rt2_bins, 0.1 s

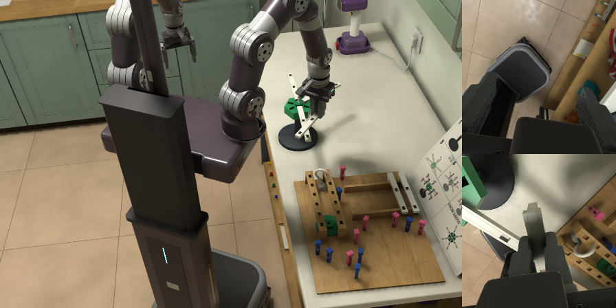R 345 -331 221, 0 -2 -100, -20 -98 2, 17. L 413 219 273, 0 0 -100, 64 -77 0, 94. Base. Camera -1031 -707 1363, 65 34 -68, 40 -91 -7

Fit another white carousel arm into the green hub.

0 134 148 135 127 128 114 255 128 128 128 128 128 128 0 128 128 128
